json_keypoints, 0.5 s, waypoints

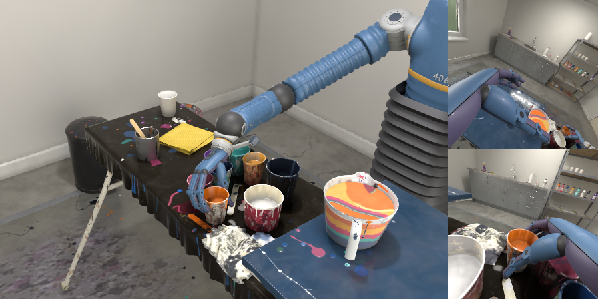R 1037 -96 49, 21 53 -82, 97 -5 22, 73, tips 15 -5 143, 23 83 142, 6 83 142, -10 79 137. L 686 412 514, 57 -72 -40, -77 -63 5, 116, tips 15 27 139, 23 -111 142, 6 -111 142, -11 -111 137. Camera 1629 625 809, -55 -65 -53, -78 63 3
{"right": {"points": [1011.4, -159.9, 147.5, 991.4, -93.7, 38.9, 1082.4, -98.4, 59.5], "thumb": [15.2, -5.4, 142.7], "index": [23.1, 83.3, 142.3], "middle": [5.8, 82.9, 142.0], "ring": [-10.2, 78.5, 137.4]}, "left": {"points": [618.1, 498.5, 561.1, 633.5, 368.7, 517.1, 738.6, 455.0, 510.0], "thumb": [15.1, 26.8, 138.8], "index": [23.1, -110.9, 142.2], "middle": [6.0, -110.8, 142.1], "ring": [-10.5, -111.5, 137.5]}}

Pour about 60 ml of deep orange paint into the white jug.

{"right": {"points": [1010.7, -159.7, 156.9, 999.2, -94.0, 50.1, 1073.3, -97.8, 66.9], "thumb": [15.2, 2.1, 144.2], "index": [22.9, 76.4, 141.4], "middle": [5.8, 78.9, 141.0], "ring": [-10.2, 79.0, 137.3]}, "left": {"points": [618.0, 498.5, 561.2, 633.5, 368.6, 517.1, 738.6, 454.9, 510.1]}}
